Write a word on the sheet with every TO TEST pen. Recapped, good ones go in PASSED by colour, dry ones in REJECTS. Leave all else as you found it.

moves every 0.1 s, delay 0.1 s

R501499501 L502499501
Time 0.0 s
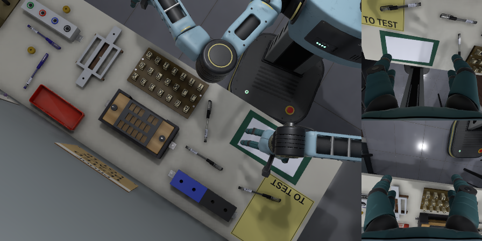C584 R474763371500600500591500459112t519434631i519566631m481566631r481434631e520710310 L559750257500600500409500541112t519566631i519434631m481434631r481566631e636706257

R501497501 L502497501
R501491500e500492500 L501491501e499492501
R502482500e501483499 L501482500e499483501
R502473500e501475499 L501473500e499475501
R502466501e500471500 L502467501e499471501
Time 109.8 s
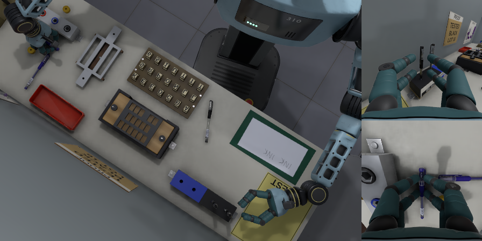C584 R377792352500600500447500415006t519489631i519511631m481511631r481489631e439703382 L545766209403499477477498597021t519518631i519481631m481482631r481519631e633753289

R517462492498503496500
R532463483497506492500
R548468473496510487500e505483515
R560473466496512483500e505487512
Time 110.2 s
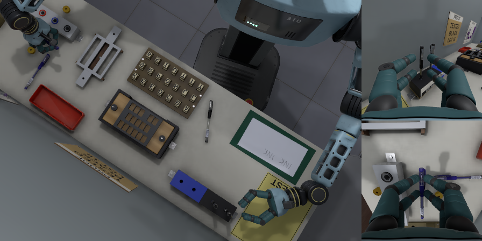C584 R383781348505600498444501417006t519489631i519511631m481511631r481489631e440695387 L545766209403499477477498597021t519518631i519481631m481482631r481519631e633753289

R567477463496513480500
R570479461496514479500
R571480461496514478500
R571481460497514478500
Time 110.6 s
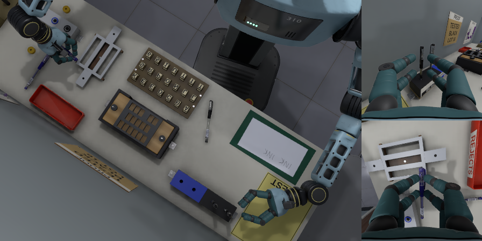C584 R405773335524597491433510426006t519489631i519511631m481511631r481489631e442691390 L545766209403499477477498597021t519518631i519481631m481482631r481519631e633753289

R571482460498513478500
R571483460499513478500
R572485460499513477500
R572486460500512477500 L501500502499500500500t500502500i500499500m500498501r500502500
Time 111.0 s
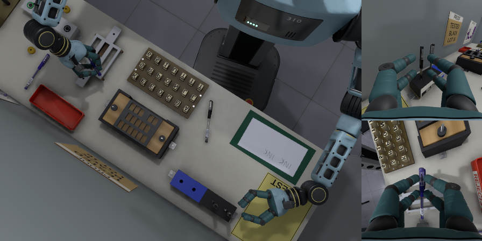C584 R428768322544588484427525437006t519489631i519511631m481511631r481489631e442690391 L545766209403499477477498597021t519518631i519481631m481482631r481519631e633753289

R571487460501512477500 L501499508493501498500
R571488460501511477500 L501499517485504496500r500501500
R572489460502511477500 L501499532473508493500m500499500e513503512
R572491460502510476500 L501498545462511492500e516505517
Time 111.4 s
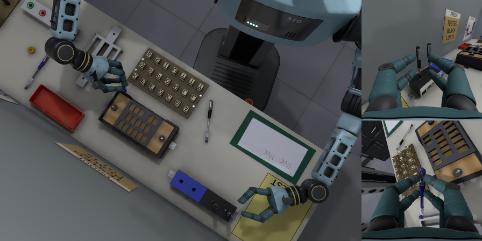C584 R451763308562575477427544447006t519489631i519511631m481511631r481489631e441693388 L545766212402500479479508597023t519520631i519480631m481480631r481520631e634754290

R572492460503510476500 L500498556453514491500
R572493460504509476500 L500498560448516492500
R572494459504509476500 L499498562446517494500
R572495459504508476500 L499498562445518497500
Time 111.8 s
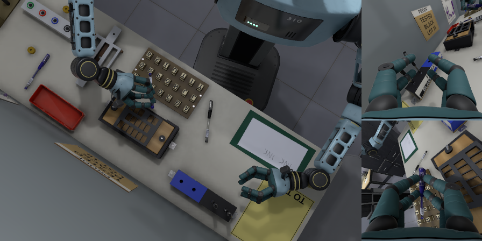C584 R474761294577558472437564456006t519489631i519511631m481511631r481489631e439701382 L545765230400502494496558581024t519520631i519480631m481480631r481520631e640756297

R572496459505508476500 L499498563445518499500e511504523
R572497460505507476500e505539461 L499498563444519502500e510503522
R572498460506506476500e509541458 L499498564445519504500e509503521
R572500460506505476500e515546457 L499498562446519506500
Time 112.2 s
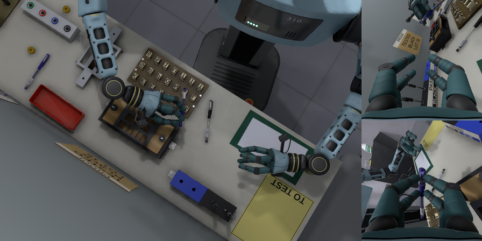C584 R498759280588537468453581465006t519489631i519511631m481511631r481489631e439713371 L545765251401504512508595531024t519520631i519480631m481480631r481520631e644757305

R571501460506504477500e525556459 L497498555453517507500
R567502462506504478500e534561464 L494498547462515507500
R555502469505503482500e535553472 L489499534474511506500
R541502477504503486500e530540481 L485500524484507504500
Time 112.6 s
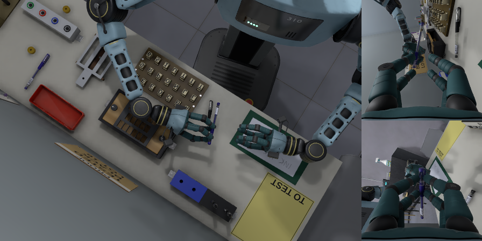C584 R520759266593515467475593472006t519489631i519511631m481511631r481489631e445730357 L544765268404507527501598479024t519520631i519480631m481480631r481520631e646758312

R525501487 L481501516
R513500494501502496500 L481501511
L486500507
hold
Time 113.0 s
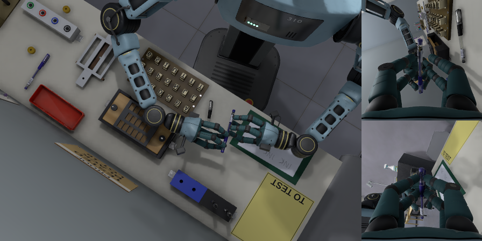C584 R528759262594508465483595475006t519489631i519511631m481511631r481489631e452740352 L538765274405507531497595470024t519520631i519480631m481480631r481520631e643760312

hold
L500500501
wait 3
R500500501
L500500501
R499501501i500494498
hold
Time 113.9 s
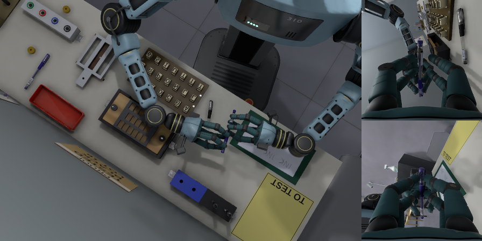C584 R528760262593507465483595475006t519489631i519511631m481511631r481489631e453740352 L536765274405507531497595470024t519520631i519480631m481480631r481520631e642760312

R500500501
hold
hold
L500498501t500497499i500504499m500503499r500497499
L500497501t500494498i500509497m500508497r500492497
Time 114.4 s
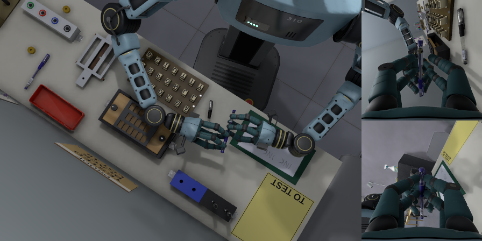C584 R528760262593507465483595475006t519489631i519511631m481511631r481489631e453740352 L536765274405507531497595470023t519520631i519481631m481480631r481520631e642760312

Lt500495500i500506500m500505500r500495500
Lt500496501
Lt500497501i500502501m500502501r500498501
Lt500495500i500504500m500503501r500497501
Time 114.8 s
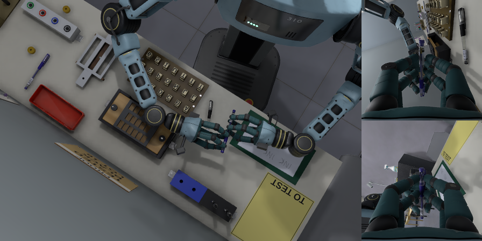C584 R528760262593507465483595475006t519489631i519511631m481511631r481489631e453740352 L536764274405507531497595470012t519514631i519486631m481485631r481515631e642760312

Lt500494500i500505500m500504500r500496500
Lt500495500i500505500m500504500r500496500
Lt500500499i500500499m500505500r500495500
Lt500497498i500504498m500502499r500498499
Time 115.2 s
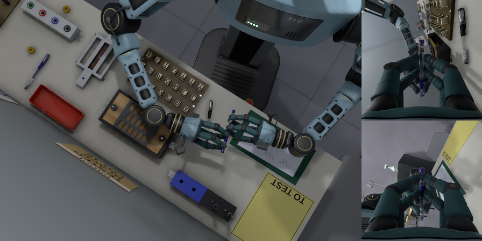C584 R528760262593507465483595475006t519489631i519511631m481511631r481489631e453740352 L536764274405507531497595470006t519511632i519488632m481488631r481512631e642760312

Lt500494497i500509496m500507497r500494497
Lt500490497i500514495m500511495r500489495
Lt500490496i500515494m500513494r500488494
Lr500488495
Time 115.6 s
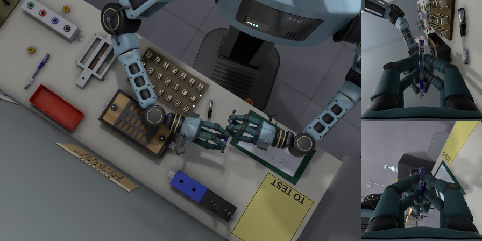C584 R528760262593507465483595475006t519489631i519511631m481511631r481489631e453740352 L536764274405507531497595470005t519510631i519489631m481489631r481511631e642760312

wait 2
Rt500502499i500497499m500496498r500504498
Rt500499500i500499500m500501500r500501500
Rt500498500i500502500m500502500r500498500
Rt500496500i500504500m500504500r500496500
Rt500496500i500504500m500504500r500496500
Rr500496500
hold
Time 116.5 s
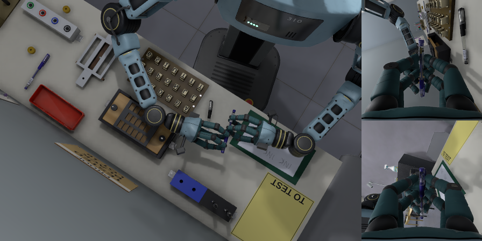C584 R528760262593507465483595475013t519486631i519515631m481515631r481486631e453740352 L536764274405507531497595470004t519510631i519489631m481489631r481510630e642760312

Rt500499500
R500499501501500501500t500496500i500504500m500504500r500496500 L500500501499501499500
R499498501503501503500 L500501500496501497500
R497496500506502508500 L500502498492503494500
R495495500509504513500 L500502495487504490500
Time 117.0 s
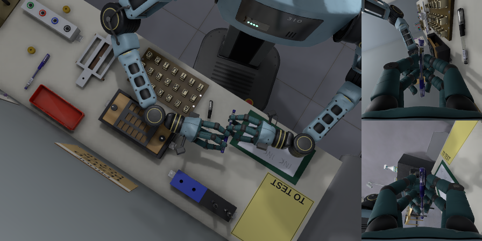C584 R528760262593509465482595476021t519481631i519518632m481518631r481481632e452739352 L536765274405509531498595468004t519510631i519489631m481489631r481510630e642760312

R494494500513505518500 L499503493482506486500
R493492499517507523500 L499503491477508483500
R492491498519508525500 L499502489474509481500
R491491497520509527500 L500501487473509480500
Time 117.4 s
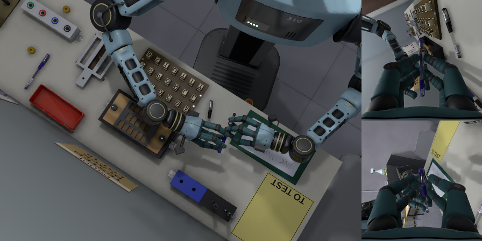C584 R526758261586534463461592493023t519480631i519520632m481520631r481480632e444725349 L536767272411531534510585448004t519510631i519489631m481489631r481510630e643756301

R491492497519508526500 L500500487474508480500
R491493497518508524500 L500499487476507482500
R493494497514507520500 L500498490480506485500
R494496498511505516500 L500498492485505489500
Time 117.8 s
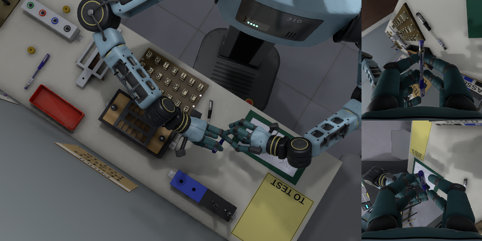C584 R523757260572561466439578514024t519480631i519520632m481520631r481480632e443715343 L535767268422555530519565427004t519510631i519489631m481489631r481510630e641752292

R497497499507503510500 L500498496491503493500
hold
R500499501501501502500 L500499500498500498500
hold
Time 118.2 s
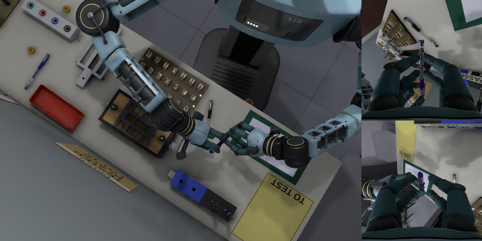C584 R521756260561574470430567524024t519480631i519520632m481520631r481480632e443711339 L535767265429566525521553418004t519510631i519489631m481489631r481510630e640750287

hold
hold
R502499500 Lt500489496i500518492m500515493r500486493
R503500499t500505500i500494500m500494500r500506500 Lt500484492i500526485m500523487r500477487
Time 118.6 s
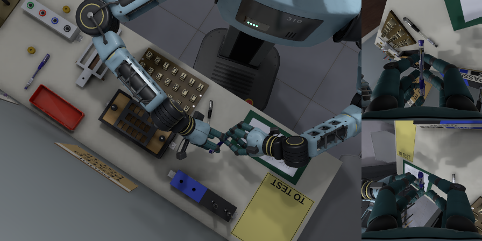C584 R521756260560574470430567525024t519480631i519520632m481520631r481480632e443710339 L535767265430567524522552418004t519510631i519489631m481489631r481510630e639750287

Lt500482491i500529483m500526485r500474485
R502500500t500505500i500494500m500494500r500506500
Rt500505500i500494500m500494500r500506500 Lt500482491m500526485
R501499501t500505500i500494500m500494500r500506500
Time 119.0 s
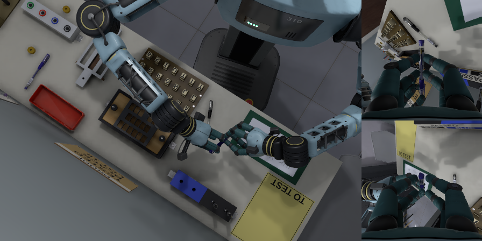C584 R522756259560574470430567525013t519485631i519514632m481514631r481486632e444711338 L535767265430567524522552418003t519509631i519490631m481490630r481510630e639750287

Rt500505500i500494500m500494500r500506500
Rt499500500i500499500m500494500r500506500
Rt500499500i500499499m500494500r500506500
Rt500508497i500486494m500490495r500510495
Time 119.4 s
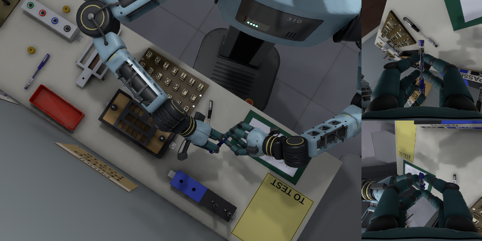C584 R522756259560574470430567525008t518487631i519512632m481507632r481493632e444711338 L535767265430567524522552418003t519509631i519490631m481490630r481510630e639750287

Rt500515493i500476488m500481489r500519489
Rt500520489i500470482m500474482r500526482
Rt500519490
Rm500476484
Ri500470482
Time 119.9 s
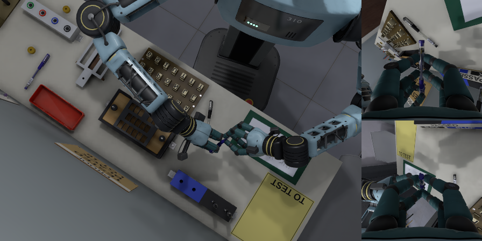C584 R522756259560574470430567525004t518490630i519510631m481505630r481495630e444711338 L535767265430567524522552417003t519509631i519490631m481490630r481509630e639750287

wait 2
R497496499t500525485i500461471m500466473r500534473
R493493496t500528483i500458467m500464469r500537469
R490491493t500528482i500458466m500463468r500537468
R487489490
R487489491t501523485i500462468 L501500501500500500500m500528484r500477487
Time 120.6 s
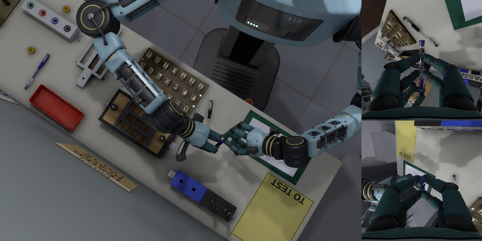C584 R520755258560574470430567525000t518495628i519506630m481505630r481495630e444710338 L535767265430567524521552417003t519510631i519490631m481489631r481508630e639750287

R488489491t500519488i500466472m500465471r500535471
R488489491t500515492i500471479m500471479r500530478
R490490492t500496504i500499501m500500501r500501501
R493493495t500497504i500499501
